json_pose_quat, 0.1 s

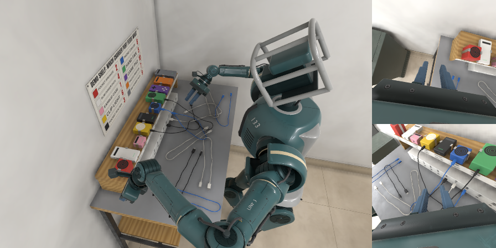R 446 -333 193, 51 56 -65, 75 -66 2, 29. L 534 323 279, 52 0 -86, 0 -100 0, 30. Base. Camera 218 692 1060, 17 -69 -71, -97 -23 -1
{"right": {"position": [0.446, -0.333, 0.193], "rotation": [0.165, -0.826, -0.379, -0.382], "gripper": 0.029}, "left": {"position": [0.534, 0.323, 0.279], "rotation": [0.000, -0.963, -0.001, -0.269], "gripper": 0.030}, "base": [0.000, 0.000, 0.000]}

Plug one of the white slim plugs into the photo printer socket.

{"right": {"position": [0.449, -0.339, 0.190], "rotation": [0.161, -0.830, -0.382, -0.373]}}
